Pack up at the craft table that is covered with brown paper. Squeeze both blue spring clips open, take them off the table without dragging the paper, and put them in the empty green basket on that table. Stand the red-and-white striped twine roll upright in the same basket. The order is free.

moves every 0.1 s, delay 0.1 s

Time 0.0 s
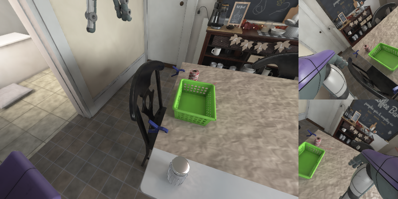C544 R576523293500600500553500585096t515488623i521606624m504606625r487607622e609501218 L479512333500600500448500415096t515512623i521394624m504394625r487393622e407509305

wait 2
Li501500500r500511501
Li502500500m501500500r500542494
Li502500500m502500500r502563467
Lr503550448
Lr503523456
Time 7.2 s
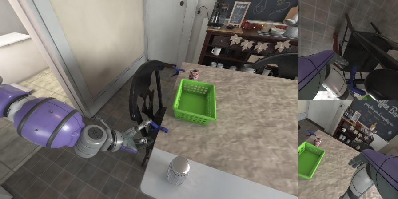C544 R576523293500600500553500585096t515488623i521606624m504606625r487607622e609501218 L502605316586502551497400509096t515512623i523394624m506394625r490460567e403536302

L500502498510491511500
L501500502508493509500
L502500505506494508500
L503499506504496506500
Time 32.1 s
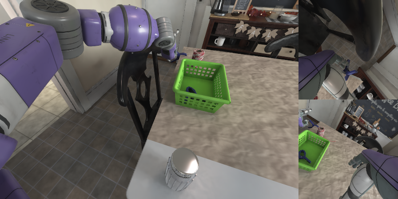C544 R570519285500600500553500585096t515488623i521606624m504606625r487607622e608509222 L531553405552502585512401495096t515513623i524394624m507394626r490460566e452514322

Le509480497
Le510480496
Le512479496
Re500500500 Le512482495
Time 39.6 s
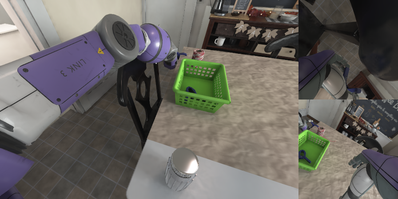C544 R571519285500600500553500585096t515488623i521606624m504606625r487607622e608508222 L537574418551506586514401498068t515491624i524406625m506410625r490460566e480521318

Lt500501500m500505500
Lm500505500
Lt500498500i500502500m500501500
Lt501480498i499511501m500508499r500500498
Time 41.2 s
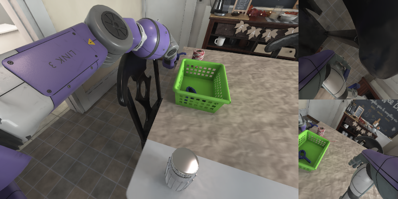C544 R571519285500600500553500585096t515488623i521606624m504606625r487607622e608508222 L534573415547515587522403505048t516482624i525415625m505423625r490459557e477518319

R500500500 L490495497499493510500e505497498
L490494499500491511500e510501497
L490492501502489511500e514505496
L491492502503489509500e514507495
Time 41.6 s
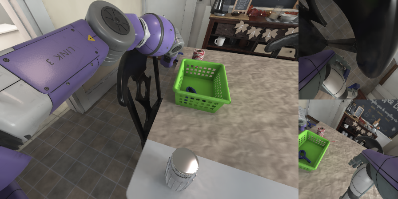C544 R571519285500600500553500585096t515488623i521606624m504606625r487607622e608508222 L529571415534522591535407510048t516482624i525415625m505423625r490458556e479516318

L493492502504490506500e513507495
L495492502504491502500e508506496
L498491501504492498500e503502498
L499491501504494493500e495496501
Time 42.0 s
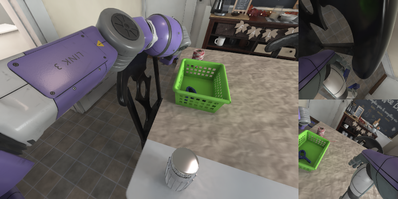C544 R570519285500600500553500585096t515488623i521606624m504606625r487607622e608508222 L526567415520519596540409510048t516482624i525415625m505423625r490458556e484519317

L502489500504495488500e488492503
L505488498504496485500e484492505
L507488496503497484500e482492506
L507485493500497484500e482491506
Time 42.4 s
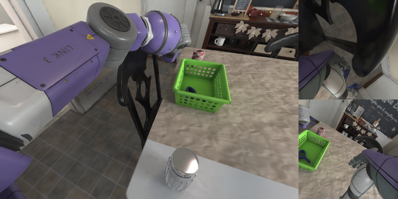C544 R571519285500600500553500585096t515488623i521606624m504606625r487607622e608508222 L527562415515511598523403507048t516482624i525415625m505423625r490458556e480517318

L507483489497496486500t502459485m501521494r500499499e485490503
L507481485495495489500
L507480481492495491500
L508478476488495493500
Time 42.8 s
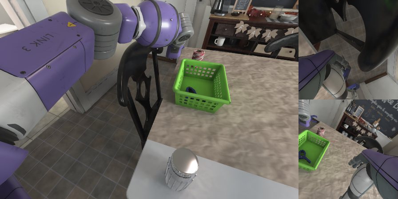C544 R571519285500600500553500585096t515488623i521606624m504606625r487607622e608508222 L529556411511512599505401511048t514482624i525415625m507422625r490457556e474513319

L507476473485494495500
L507477471484494496500
L507479471483494496500
L507480470482493497500t505459485m499522493
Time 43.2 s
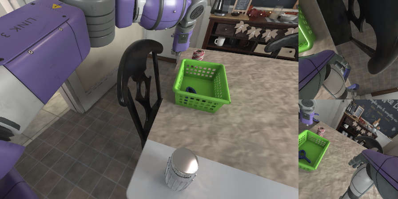C544 R571519285500600500553500585096t515488623i521606624m504606625r487607622e608508222 L532546398504533594493406533048t514482624i525415625m507422625r490457556e473506318

L506483469482493497500
L506485468482493497500
L505487469482493498500
L506490469482493498500
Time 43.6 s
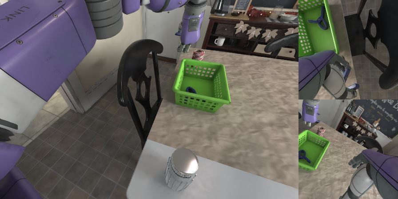C544 R571519285500600500553500585096t515488623i521606624m504606625r487607622e608508222 L534540384497557582485418556048t514482624i525415625m506422625r490457556e478501316

L506492469482492497500
L506493469482492496500
L507495469483493495500
L508498470484494494500e501498499
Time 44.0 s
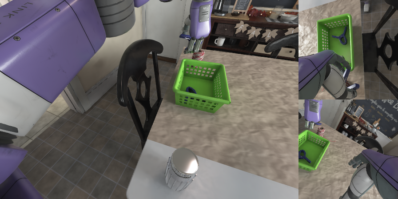C544 R571519285500600500553500585096t515488623i521606624m504606625r487607622e608508222 L536538372493574567476434571048t514482624i525415625m506422625r490457556e483500313

Re500502502 L508500471483494493500e496499502
L508502472483494492500
L508505472483494491500t506459485i496524496
L508506475485495491500
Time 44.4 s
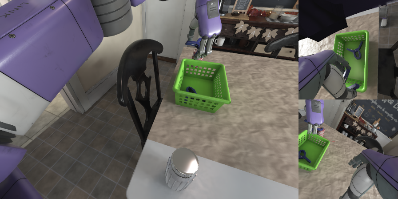C544 R571519285500600500553500585096t515488623i521606624m504606625r487607622e608509222 L540538358496589546463456582048t514482624i525415625m506422625r490457556e481500314

L508507476484495491500
L507507479484496492500
L506508482485498492500
L505508484486499493500
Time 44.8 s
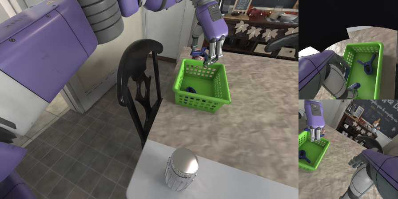C544 R571519285500600500553500585096t515488623i521606624m504606625r487607622e608509222 L544541346506597522453483586048t518482624i524415625m506423625r490457556e476504317

L504509487486500494500t501458484
L503507492489500496500
L501504497
hold
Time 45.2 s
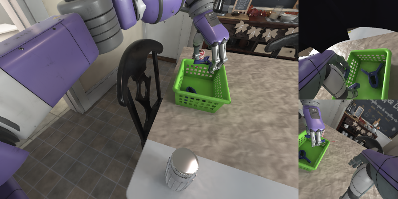C544 R571519285500600500553500585096t515488623i521606624m504606625r487607622e608509222 L546544341514599505451502587048t517482624i524415625m506423625r490457556e474510319

hold
L500510500501501499500
L499521500501501498500t501459485m501521493e489508503
L499530500502500497500
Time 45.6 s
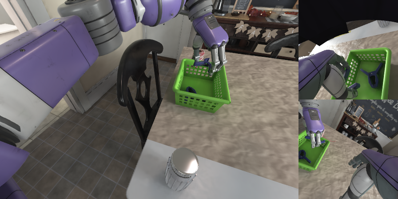C544 R571519285500600500553500585096t515488623i521606624m504606625r487607622e608509222 L546547341514599506452502588048t517482624i524415625m506423625r490457556e474512319

L499533500503500496500
L499533499502501496500
L499528499502501496500
L500522500
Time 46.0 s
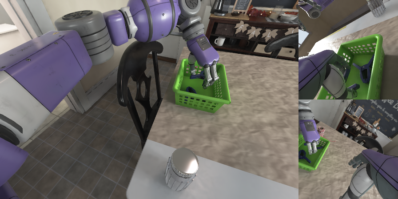C544 R571519285500600500553500585096t515488623i521606624m504606625r487607622e608509222 L546561341520598509453502588048t515483624i524416625m507423625r490457556e468518321

L500515500
L500511500
L500507500t502467491i498518498m500516496
L500504500t500489498i499506500m500506499
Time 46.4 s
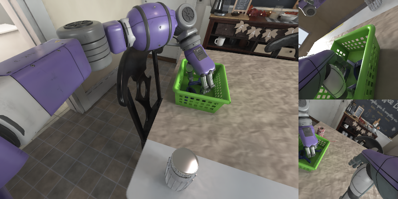C544 R571519285500600500553500585096t515488623i521606624m504606625r487607622e608509222 L546567341521597510453501588048t515483624i524416625m507423625r490457556e466523322

Lt500501500i500499500m500499500
hold
Lt501493500i499503500m500501499
Lt501491500i499506501m500501500
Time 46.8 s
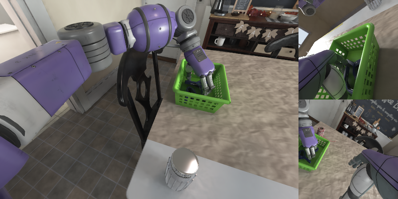C544 R571519285500600500553500585096t515488623i521606624m504606625r487607622e608509222 L546568341521597510453501588069t514496624i525405625m507418626r490457556e466523322

Lt501494500i499504501m500498500r500501502
Lt501500500i499499501m500492499r500501505
Lt501506501i499493501m500485499r500501505
Lt501510500i498494500m500484499r500501505
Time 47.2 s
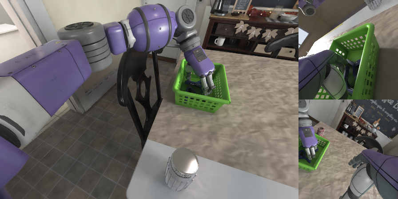C544 R571519285500600500553500585096t515488623i521606624m504606625r487607622e608509222 L546567341521597510453501588073t515496624i524403625m507413625r490458559e466523322

Li499493499m500492500r500501505
Lt500503500i500499500m500499500r500501504
Li501499499r500501503
Li501502500
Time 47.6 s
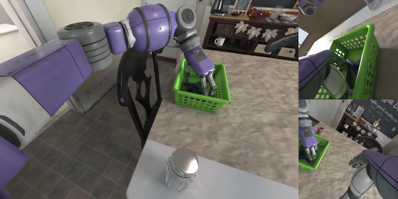C544 R571519285500600500553500585096t515488623i521606624m504606625r487607622e608509222 L546567341521597510453501588090t515505624i523397625m507402625r490459565e466523322

Li500503500
Li500504500
hold
L500499500i500502500
L500492500e499493500
L500484500e498489499
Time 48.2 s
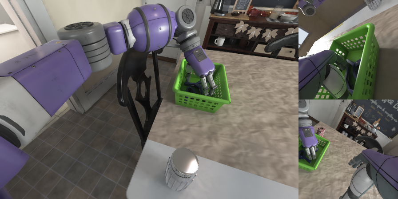C544 R571519285500600500553500585096t515488623i521606624m504606625r487607622e608509222 L546567341521597510453501588087t515504625i523402625m507402625r490460566e466523322

L500475500500498498500e495488500
L500469501499496497500e493487500
L500467503499493497500
L501469505500491497500t500498500i500503500m500503500
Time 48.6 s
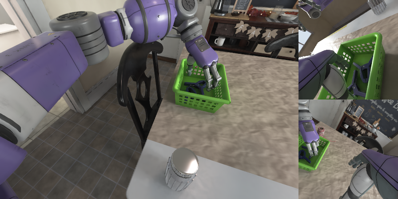C544 R571519285500600500553500585096t515488623i521606624m504606625r487607622e608509222 L546557341523597510451503587087t515504625i523403625m507402625r490460566e464518322

L502471506500487498500t500496500i500506500m500506500
L503473508499484498500t500496500
L503477510499483499500t500496500
L503479512500482499500t500497500i500502500m500502500
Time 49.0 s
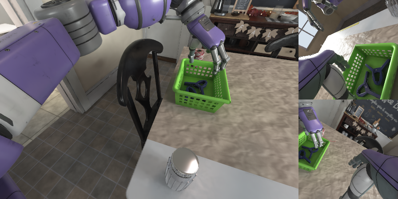C544 R570519285500600500553500585096t515488623i521606624m504606625r487607622e608508222 L547545344524596514436505576078t515501625i523408625m507407625r490460566e461513322

L504483514500481499500t500489501i500507501m500506500r500500498e493487498
L505485516500480499500t500499500i500501500m500501500r500500501e496486498
L505489519500480499500i500498500m500499500r500500501e498489498
L506493521500481499500
